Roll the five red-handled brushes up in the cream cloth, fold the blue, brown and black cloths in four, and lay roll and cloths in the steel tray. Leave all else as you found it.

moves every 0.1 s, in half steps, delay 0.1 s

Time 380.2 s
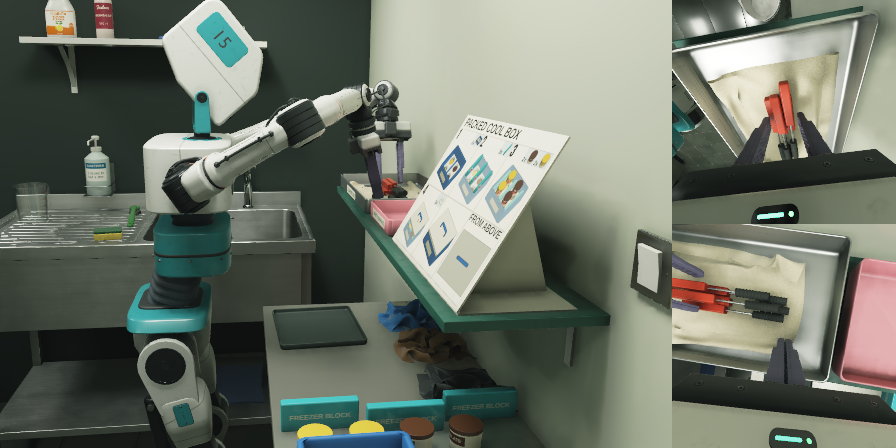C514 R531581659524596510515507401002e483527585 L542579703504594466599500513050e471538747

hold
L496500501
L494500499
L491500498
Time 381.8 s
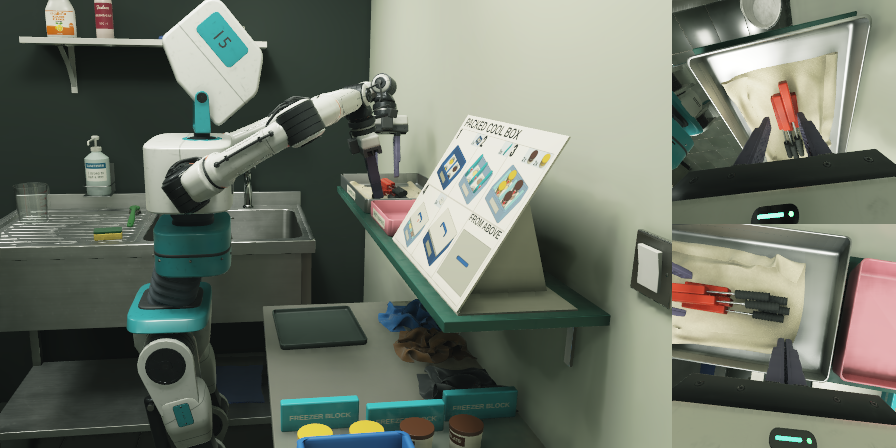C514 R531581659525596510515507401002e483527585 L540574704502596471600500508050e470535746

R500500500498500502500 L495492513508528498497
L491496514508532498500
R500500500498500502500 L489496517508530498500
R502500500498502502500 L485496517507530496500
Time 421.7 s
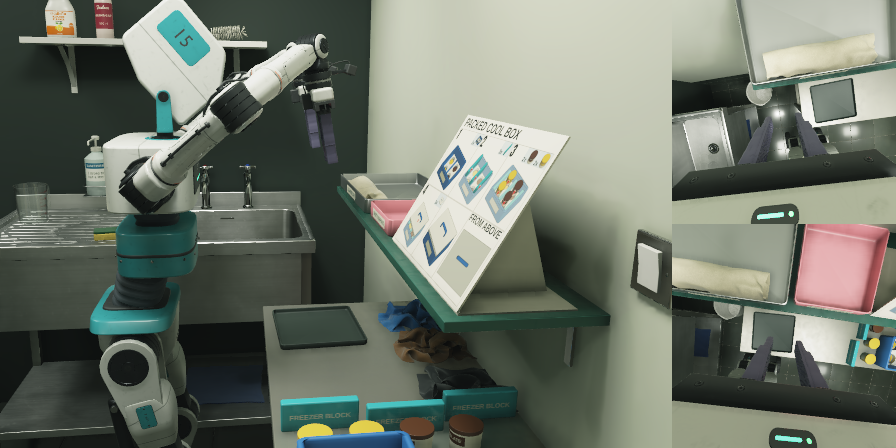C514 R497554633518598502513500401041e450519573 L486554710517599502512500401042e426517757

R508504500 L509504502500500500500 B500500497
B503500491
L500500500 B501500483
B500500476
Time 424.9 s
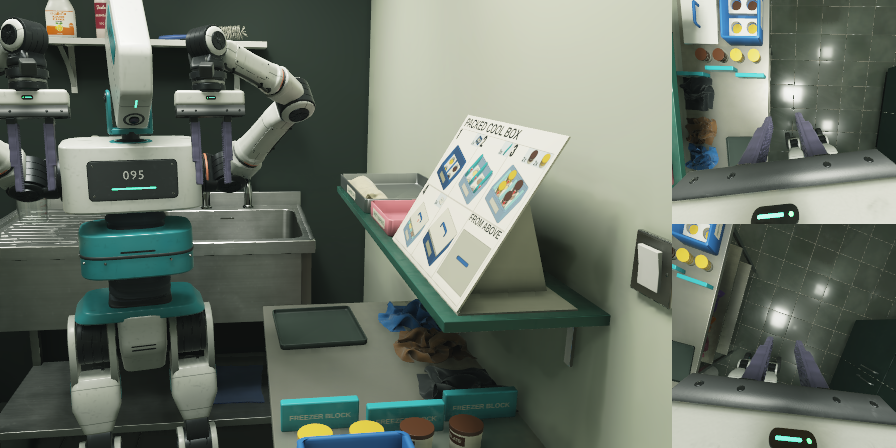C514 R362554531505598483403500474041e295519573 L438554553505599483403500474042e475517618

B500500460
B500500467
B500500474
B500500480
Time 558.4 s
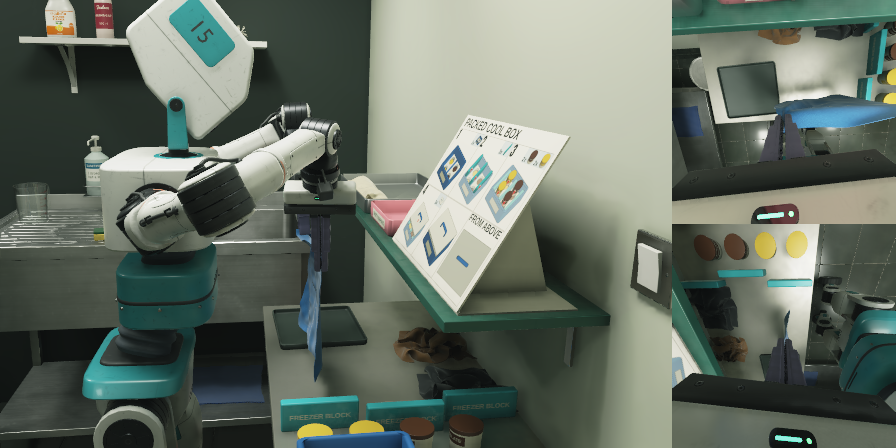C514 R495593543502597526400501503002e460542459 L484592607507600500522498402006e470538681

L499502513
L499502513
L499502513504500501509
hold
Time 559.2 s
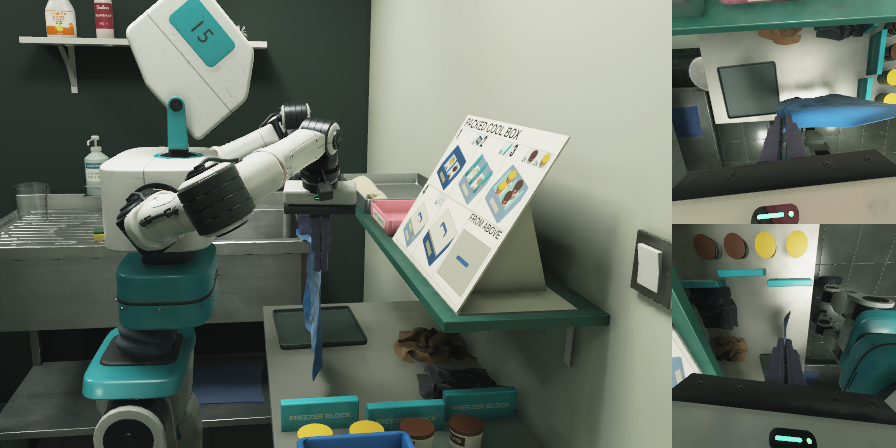C514 R495593543502597526400501503002e460542459 L484592608508600500521498402008e469538682

L498502509504500501509
hold
L500500502500500500497
L500500500500500500500
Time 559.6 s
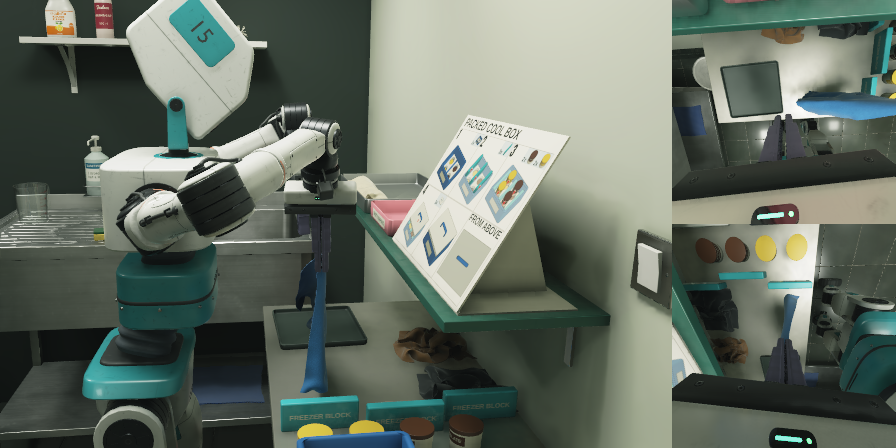C514 R495593542502597525400501504002e460542459 L484593609507600501522500402007e469538682

hold
hold
hold
hold
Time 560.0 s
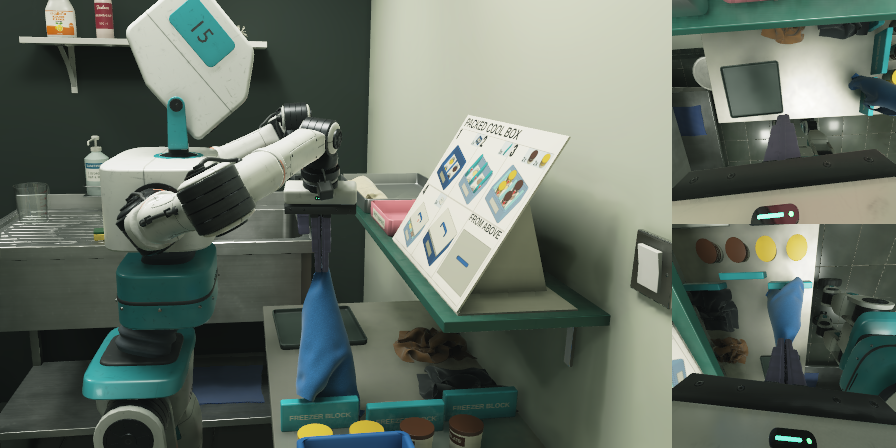C514 R495593542502597525400501504002e460542459 L484593609507600501522500402000e469538682

hold
hold
hold
hold
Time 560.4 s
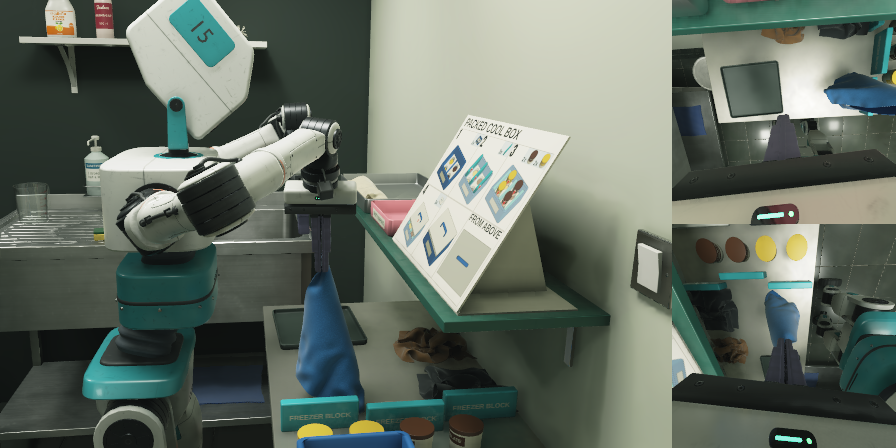C514 R495593542502597525400501504002e460542459 L484593609507600501522500402000e469538682

hold
hold
hold
hold
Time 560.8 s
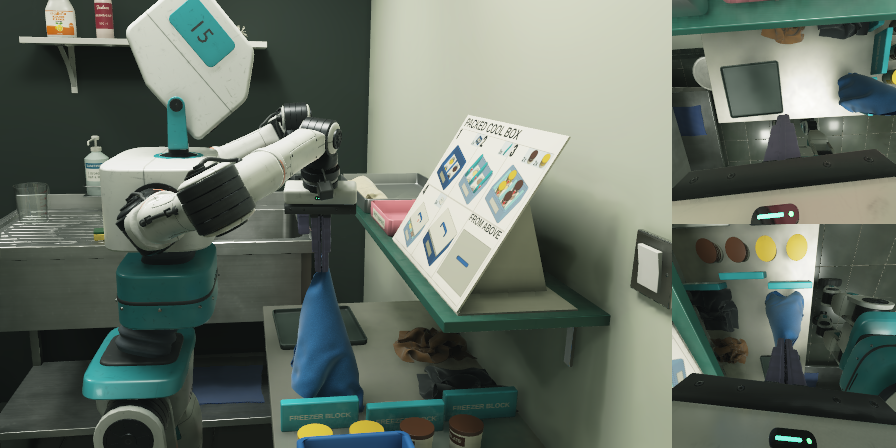C514 R495593542502597525400501504002e460542459 L484593609507600501522500402000e469538682

hold
hold
hold
hold
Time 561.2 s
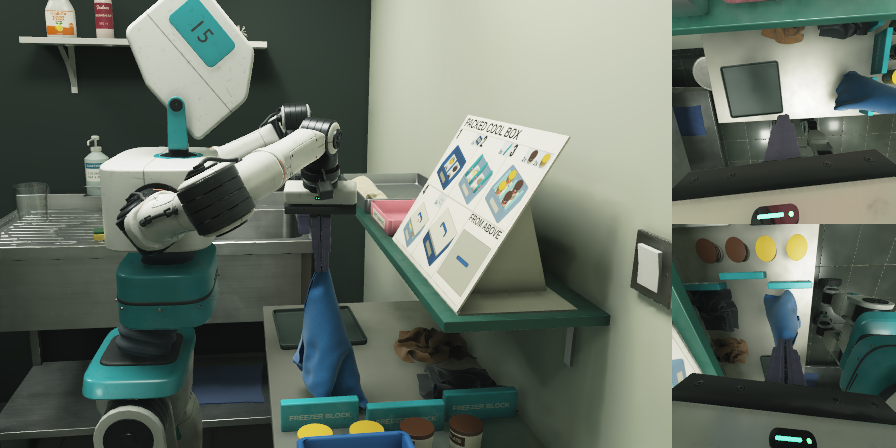C514 R495593542502597525400501504002e460542459 L484593609507600501522500402000e469538682

hold
hold
hold
hold
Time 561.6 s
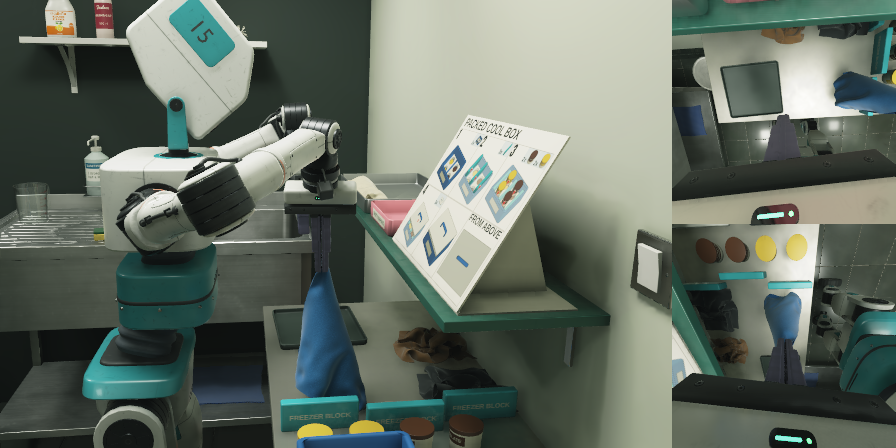C514 R495593542502597525400501504002e460542459 L484593609507600501522500402000e469538682

hold
hold
hold
hold
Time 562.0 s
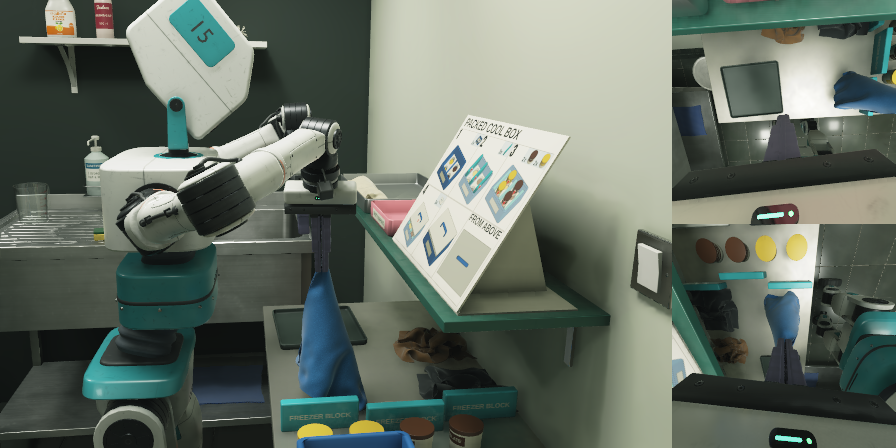C514 R495593542502597525400501504002e460542459 L484593609507600501522500402000e469538682

hold
hold
hold
hold
hold
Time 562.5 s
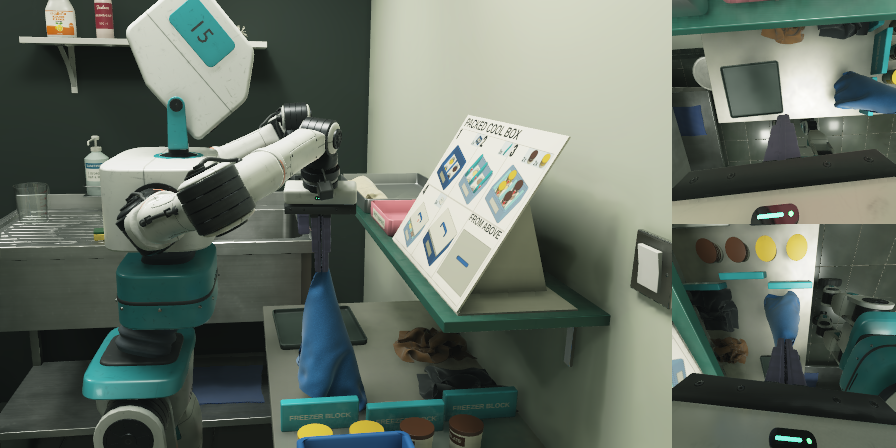C514 R495593542502597525400501504002e460542459 L484593609507600501522500402000e469538682

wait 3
R502486508496506501500 L499510513494502501510
R503472516494510501500 L497520525486506501520
R503460524494512501500 L496530538482506502500
R503454526494512501500e517458533 L494532542482506502530
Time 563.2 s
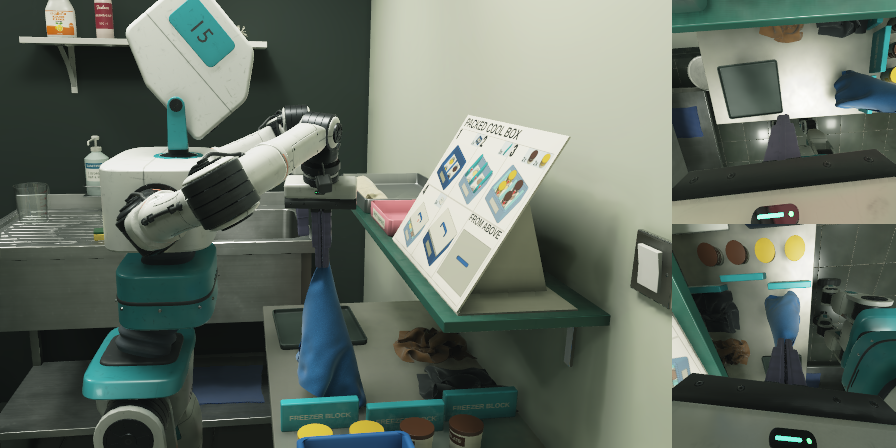C514 R495590543502597523400501508002e462539462 L484595611507600496520495402000e467542687

R504454528494512501500e516452539 L494534540482506502500
R506456529494512501500 L496538540482506502510
R504462530494510501500 L496538538482506502500
R503470532494512501500 L496536531482506502500
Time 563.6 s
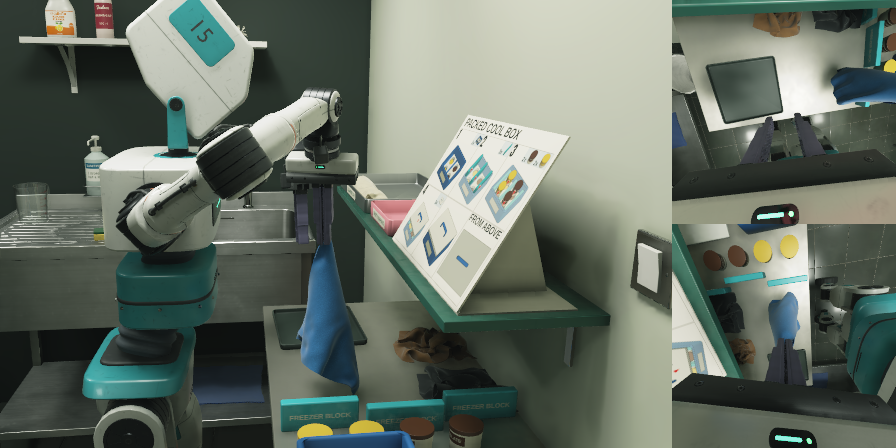C514 R496580549503598518401500517002e466530470 L482603620505598482515482403040e455553702

R502478536492514502500 L497538523486504501500
R502484540492516500500 L498540519490502500500
R502488547492518500500 L499542516489500498500
R500490551492518500500 L499542515489500498500e455518522
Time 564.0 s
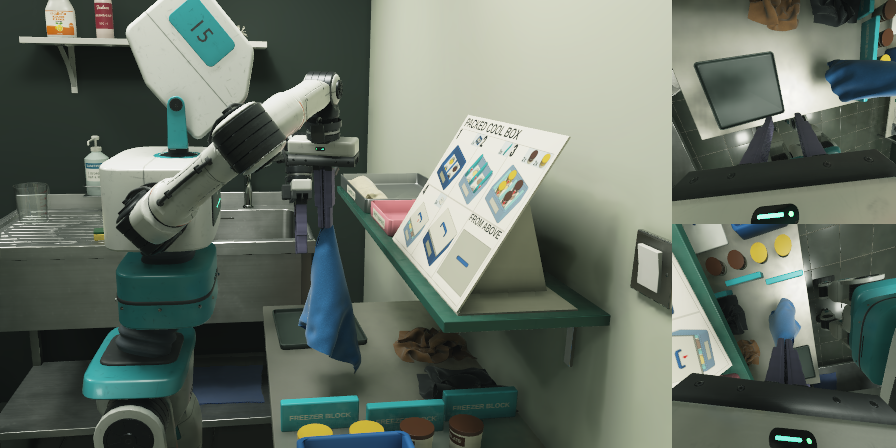C514 R497575557504599511404501527002e470523480 L482611626504596471512471405040e444561710

R499490551492518500500 L497540513489500498500
R499492545494518499500 L498536511487500499500
R499494535494518499500 L500528508487500499500
R501496522494516499500e498478539 L501518506489500498500
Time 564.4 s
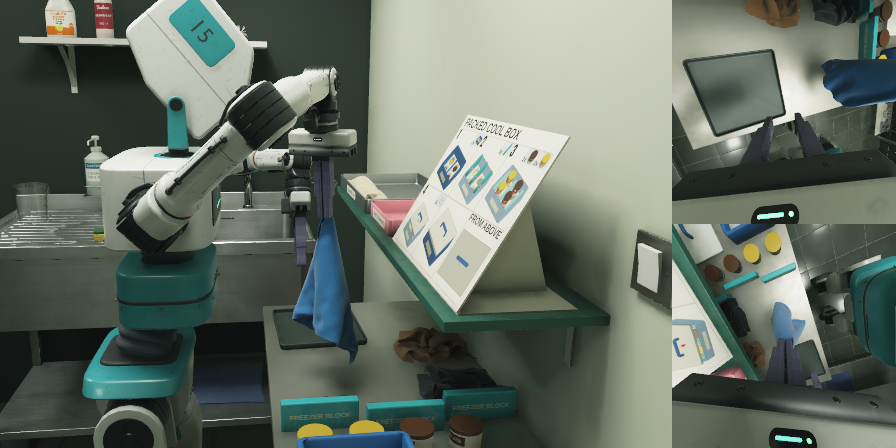C514 R496573568505600504408503540002e473516493 L481620629505593462512462408040e434565715

R500498510496510499500
L500502500
hold
hold
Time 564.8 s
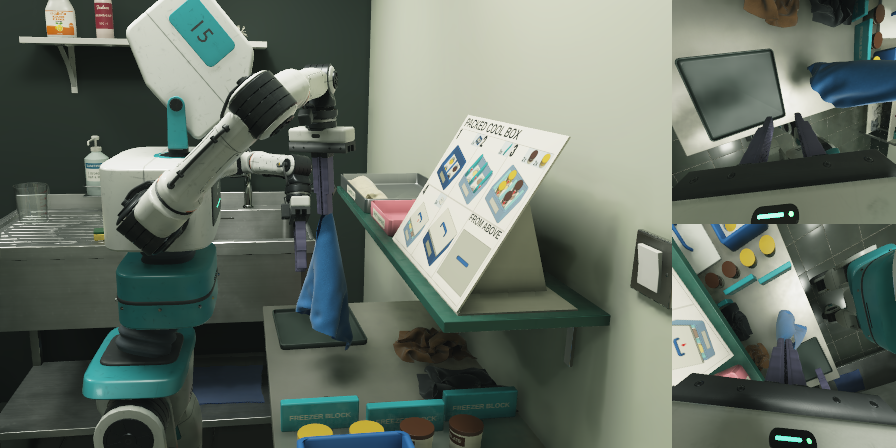C514 R496572571506600501412505546002e472513499 L481622630506591458511458410040e430567716

hold
hold
hold
hold
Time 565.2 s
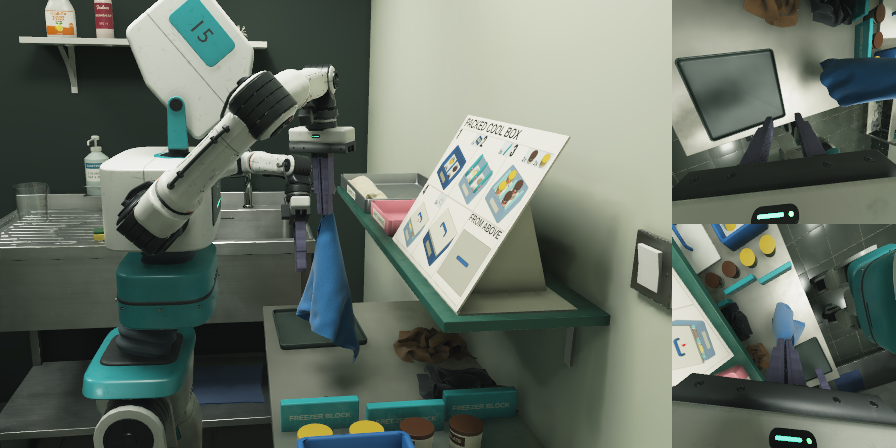C514 R496572571506600501411505546002e472513498 L481622630506591458511458410040e430567716

hold
hold
hold
hold
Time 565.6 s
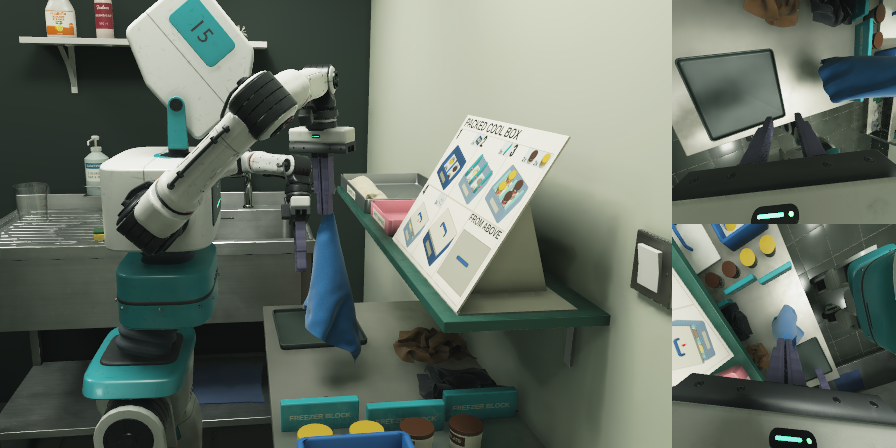C514 R496572571506600501411505546002e472513498 L481622630506591458511458410040e430567716

hold
hold
hold
hold
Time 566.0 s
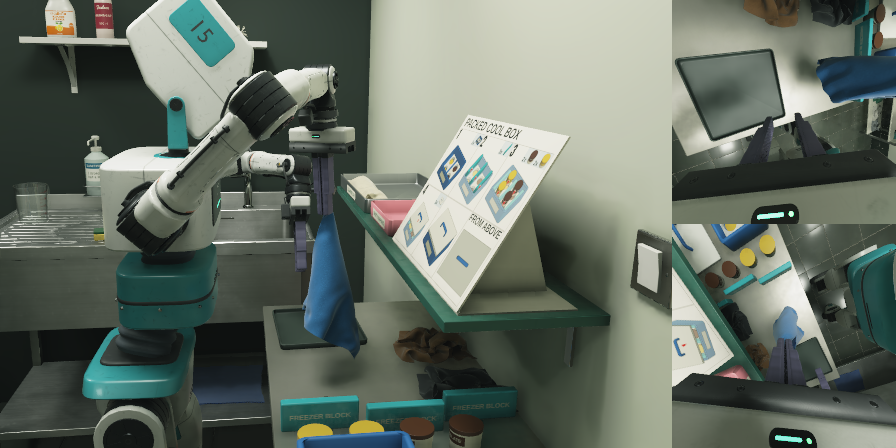C514 R496572571506600501411505546002e472513498 L481622630506591458511458410040e430567716

hold
hold
hold
hold
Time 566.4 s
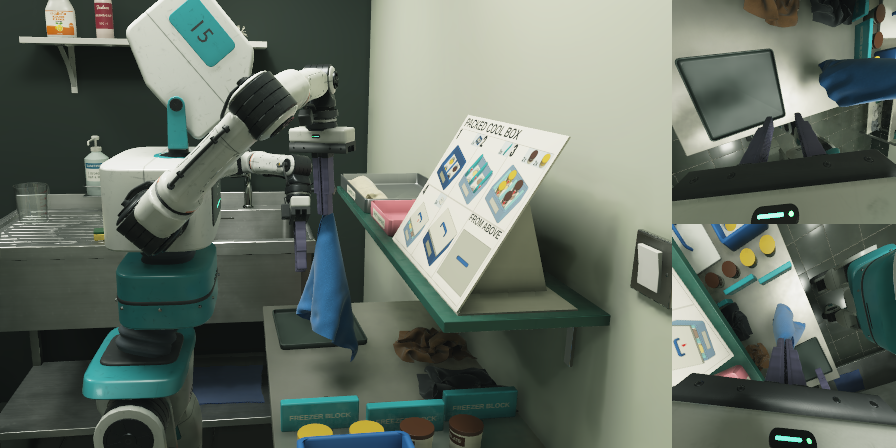C514 R496572571506600501411505546002e472513498 L481622630506591458511458410040e430567716

hold
hold
hold
hold
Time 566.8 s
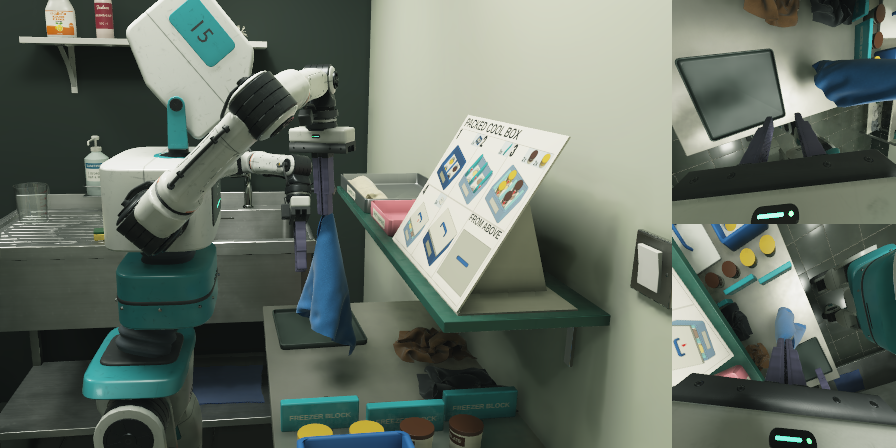C514 R496572571506600501411505546002e472513498 L481622630506591458511458410040e430567716

hold
hold
hold
hold
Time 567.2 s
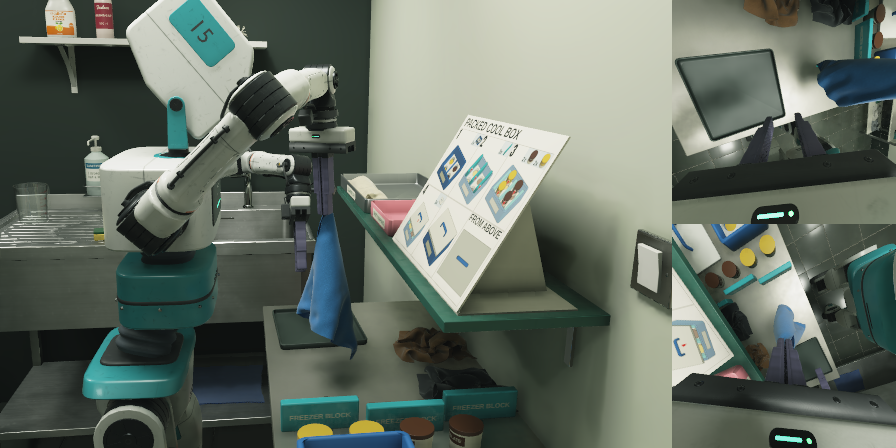C514 R496572571506600501411505546002e472513498 L481622630506591458511458410040e430567716

hold
hold
hold
hold
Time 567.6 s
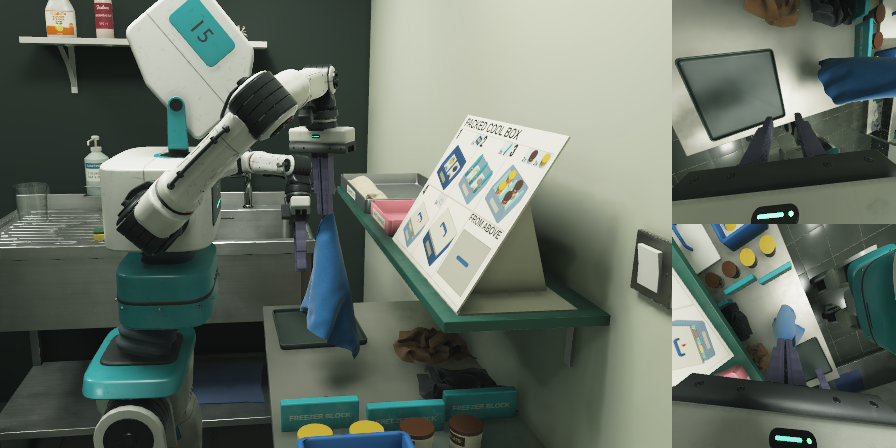C514 R496572571506600501411505546002e472513498 L481622630506591458511458410040e430567716

hold
hold
hold
hold
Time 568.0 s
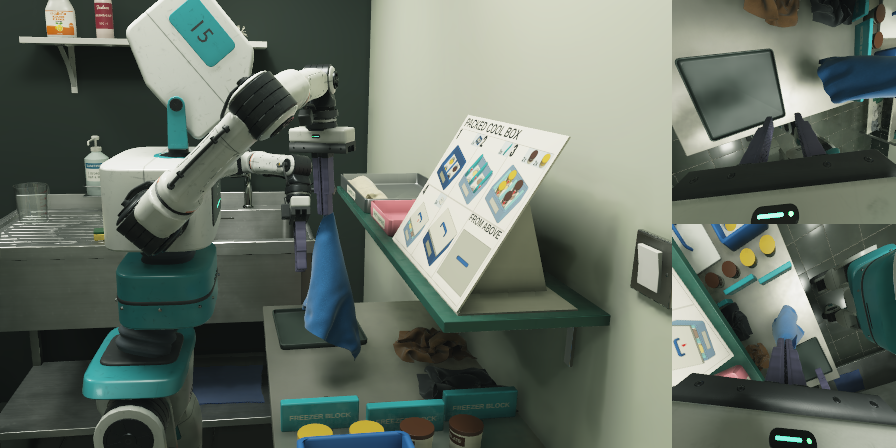C514 R496572571506600501411505546002e472513498 L481622630506591458511458410040e430567716

hold
hold
hold
hold
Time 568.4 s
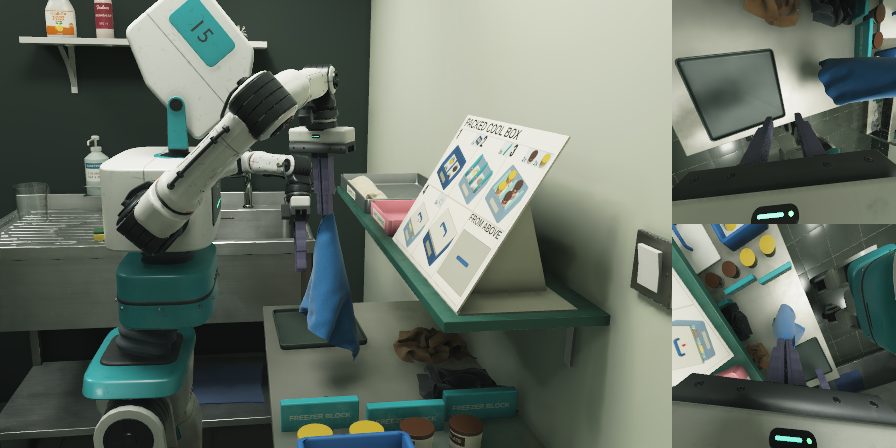C514 R496572571506600501411505546002e472513498 L481622630506591458511458410040e430567716

hold
hold
hold
hold
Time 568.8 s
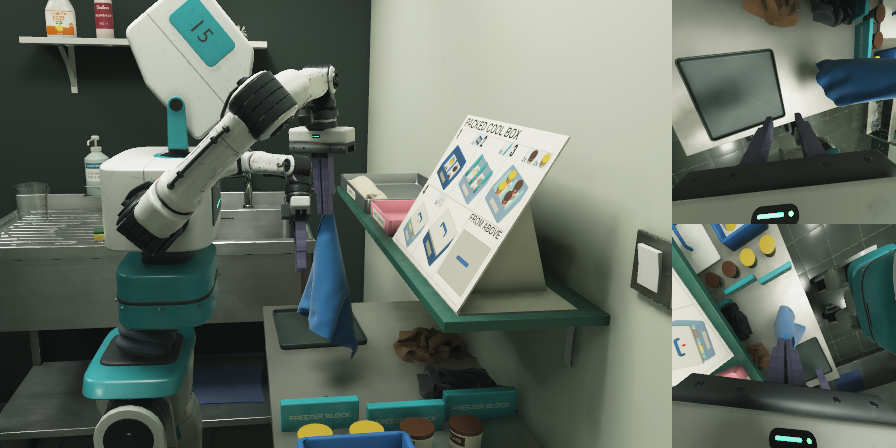C514 R496572571506600501411505546002e472513498 L481622630506591458511458410040e430567716

hold
hold
hold
hold
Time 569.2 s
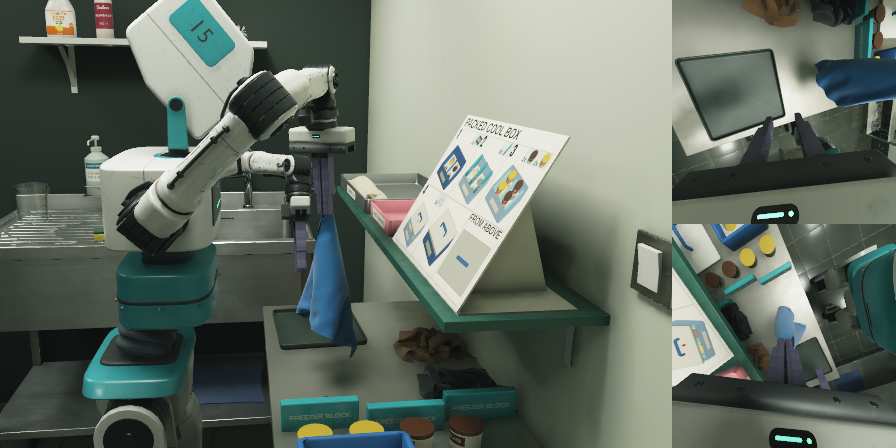C514 R496572571506600501411505546002e472513498 L481622630506591458511458410040e430567716

hold
hold
hold
hold
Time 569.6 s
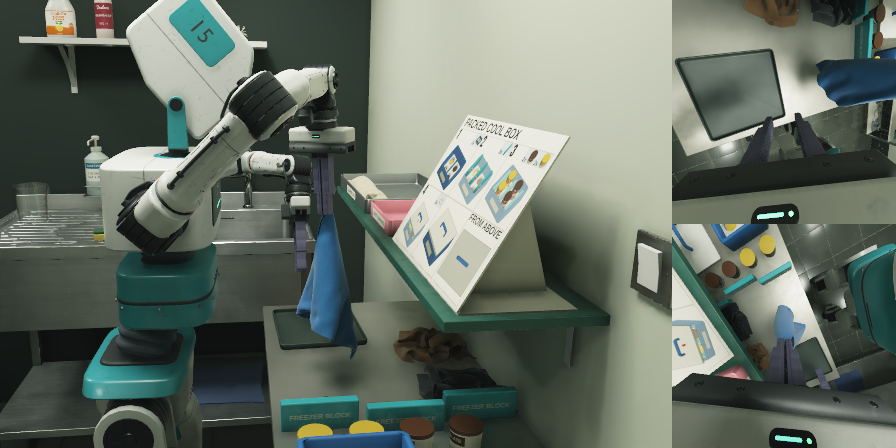C514 R496572571506600501411505546002e472513498 L481622630506591458511458410040e430567716

hold
hold
hold
hold
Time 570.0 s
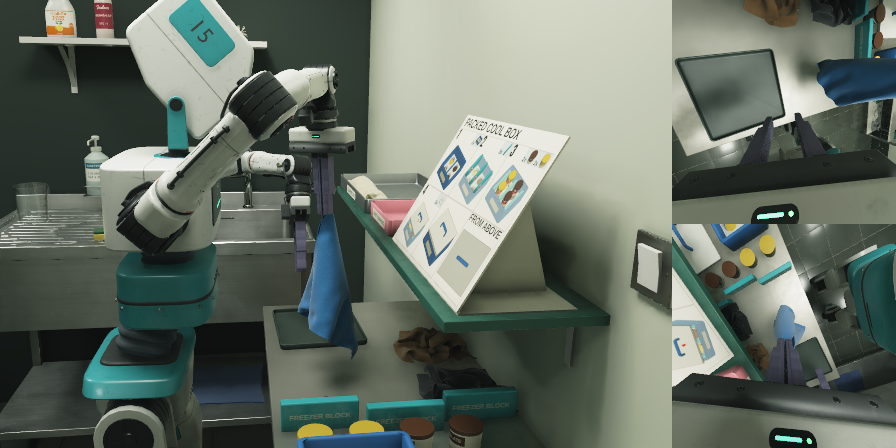C514 R496572571506600501411505546002e472513498 L481622630506591458511458410040e430567716

hold
hold
hold
hold
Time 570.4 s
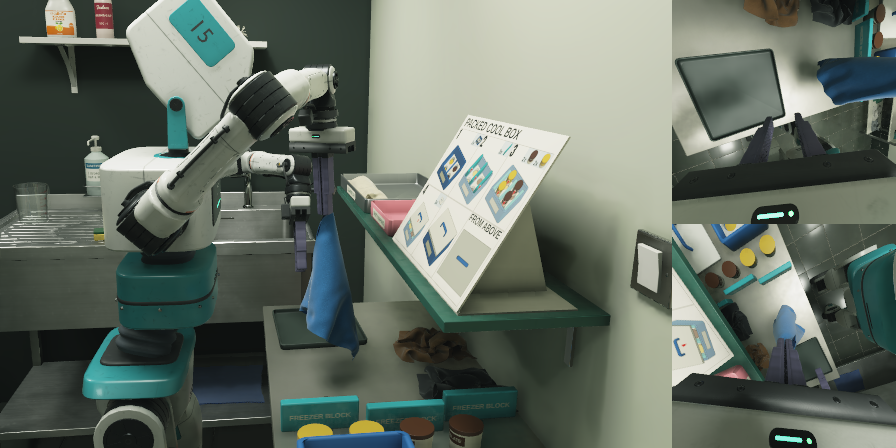C514 R496572571506600501411505546002e472513498 L481622630506591458511458410040e430567716

hold
hold
hold
hold
R500500500500504500500 L501500494496488509500
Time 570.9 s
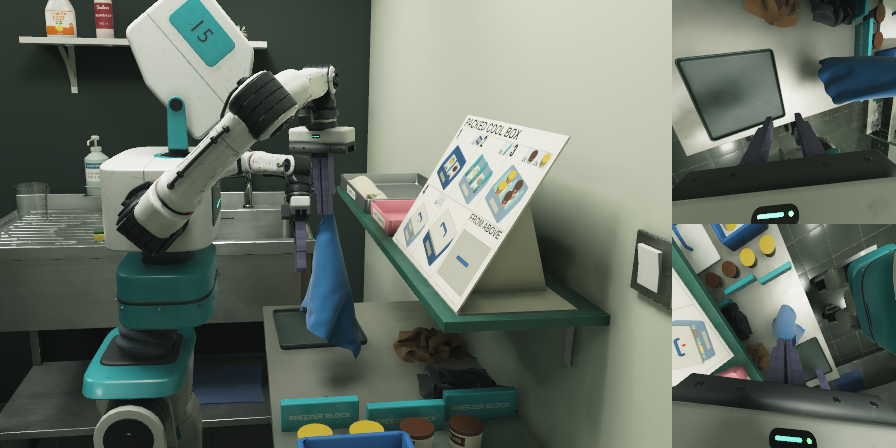C514 R496572571506600501411505546002e472513498 L481622630506591458511458410040e430567716

R502500500500508502500 L502498489489476517503
R502500502500508502500 L503498487488472519500
R502500502500508500500 L507498484490472519500
R502498500500508498500 L506498480490474519500
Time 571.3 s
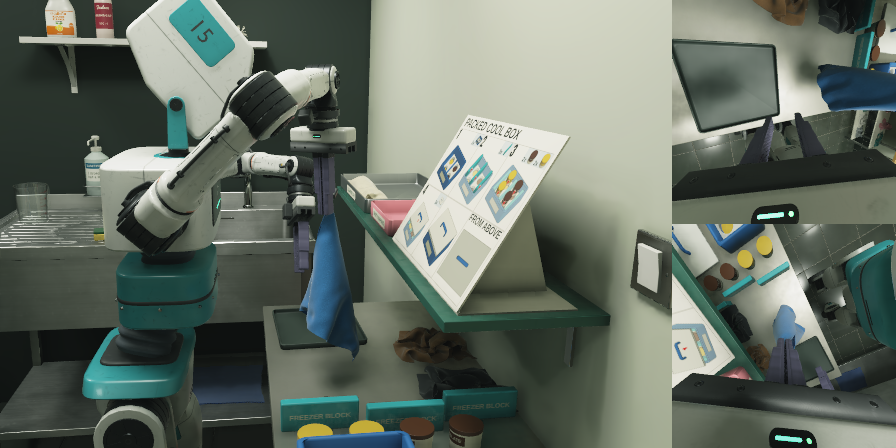C514 R497572571505600501413504550002e472513499 L482622628503588453528454415040e430567716

R502498500500508500500 L506498480490474519500
R502500500500510500500 L508498480488472519500
R502500500502508500500 L508498478488472519503
R502498500502508500500 L507498476489472517500
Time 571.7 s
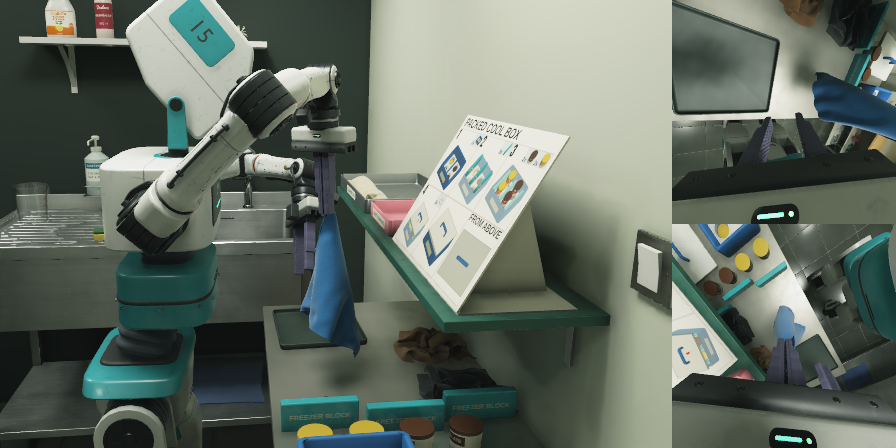C514 R497572571505600500417504555002e472513499 L483621624501585447551454427043e432568715

R502498500500508500500 L509496474489474517500
R502498502500508500500 L509496474490474519500
R502498502500508500500 L509498476488472519503
R502498500500508500500 L507498476488472519500
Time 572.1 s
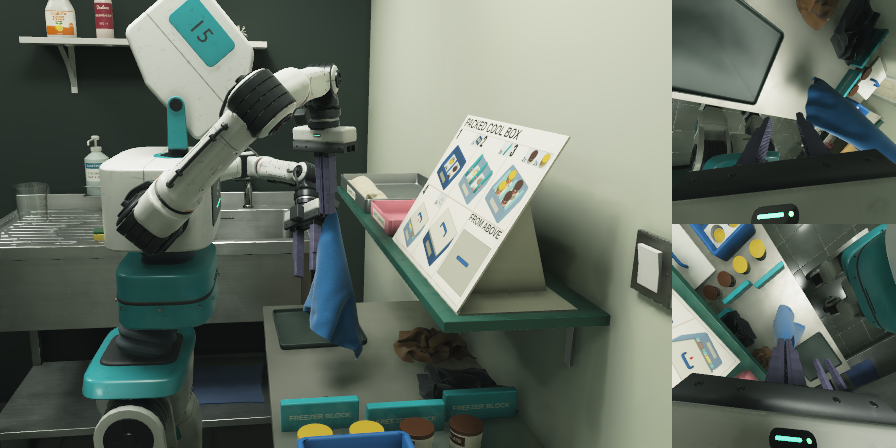C514 R498572571505600501421504561002e472512499 L486621617502579439573457446049e435570715

R502498500500508500500 L507496476489472517500e502496500
R502500502500508500500 L509496476489474517500
R502500502502510500500 L509496476489474517500
R502498502502510500500 L507498476488472519500
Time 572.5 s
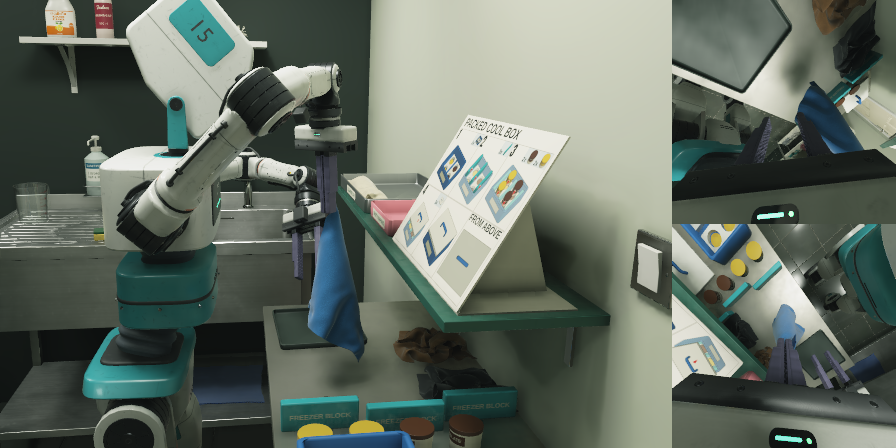C514 R498571571505600500424504565002e471512500 L487620612504574433587464466049e436569714

R502498500500508500500 L506498478488472519503
R502500500500508500500 L506498480490474519500
R502500500500508500500 L507498482490474519505
R502498500500508500500 L507498482490472519500
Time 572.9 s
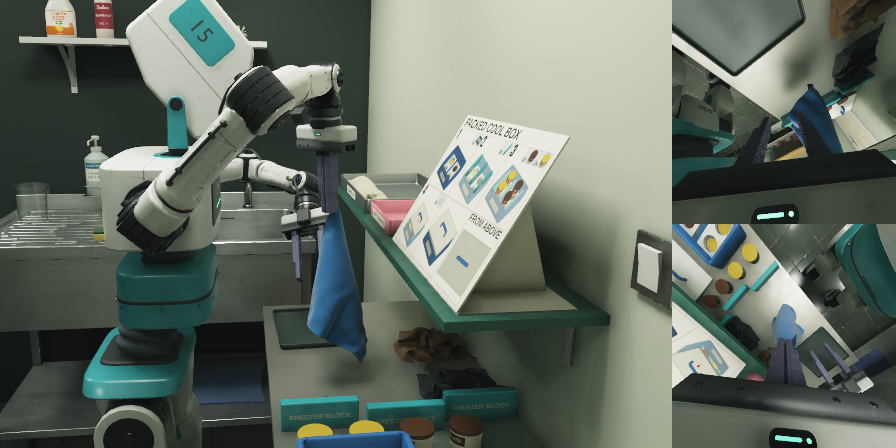C514 R498571571505600501428503570002e471511500 L489620608508570429595474485049e436570714

R500498500500508500500 L505498485489472517500
R500500500500508500500 L503498487489472517500
R500500500500508500500 L502498491488472519500
R502500500500508500500 L503498493488474519500
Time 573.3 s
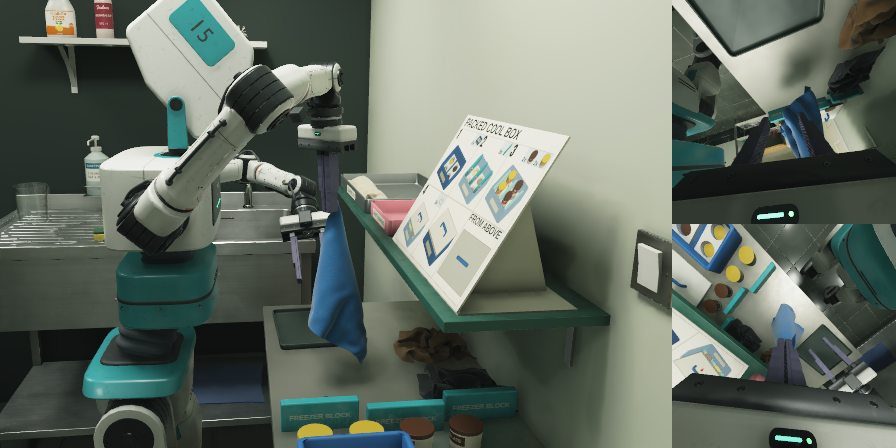C514 R499571571505600500433503574002e471511500 L490619604515565425599489510054e434571715

R502500500502508500500 L501500496489476517503
L500500498494484509500
R500500500500502500500
hold
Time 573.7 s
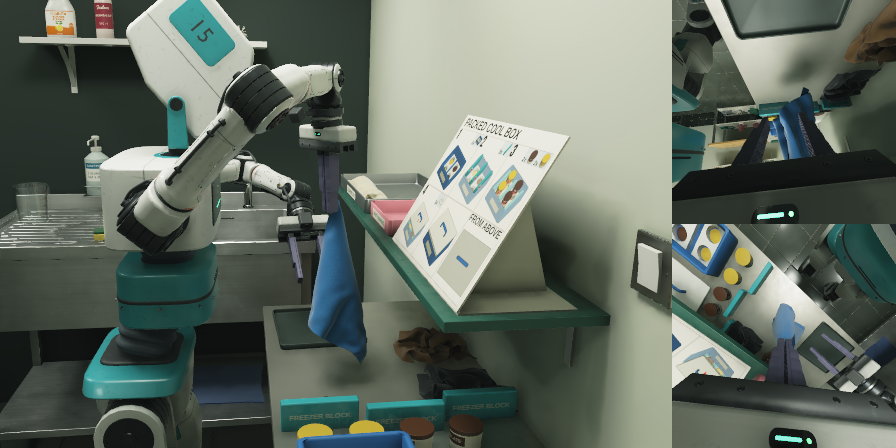C514 R499571571505600501436503577002e470511500 L490619603520562424597500525054e432571715

L502500502500500500503
hold
L500500500
hold
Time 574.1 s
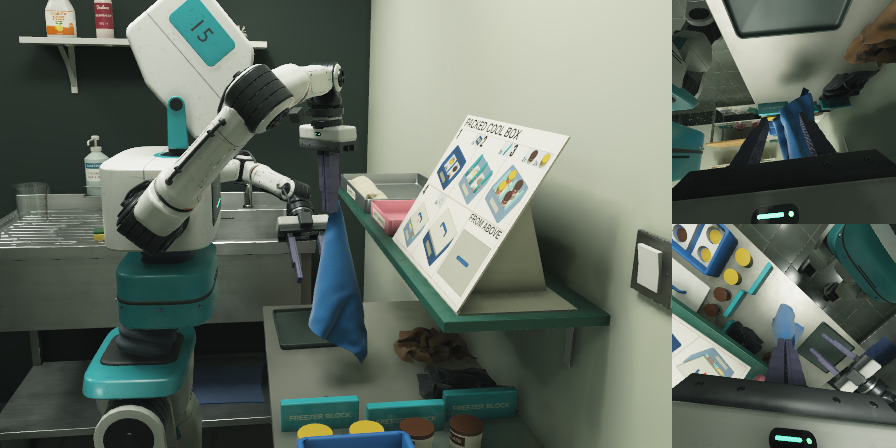C514 R499571571505600501437503577002e470511500 L490619604520561424597500525057e432571715

hold
hold
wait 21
L499506488500490500496
L499512478500480500492
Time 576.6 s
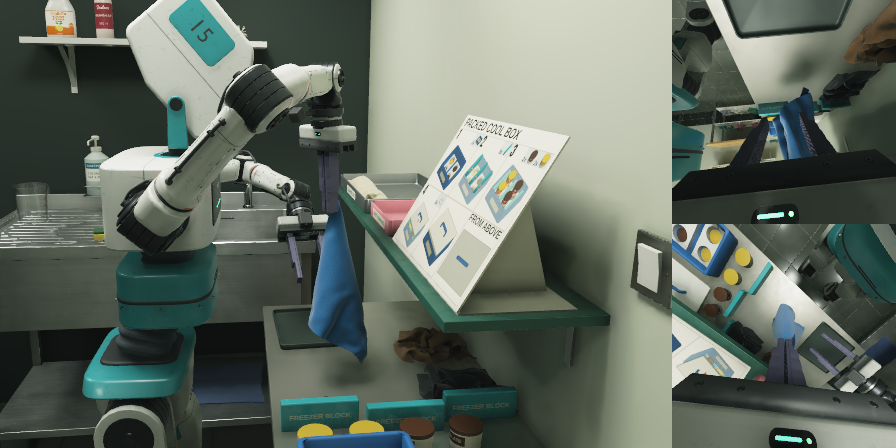C514 R499571571505600501437503577002e470511500 L490619603521562424597500526057e432571715

L497512468500476500500
L497512464500476500489e534506485
L498514464500476500500e541514481
L503512467500476500500
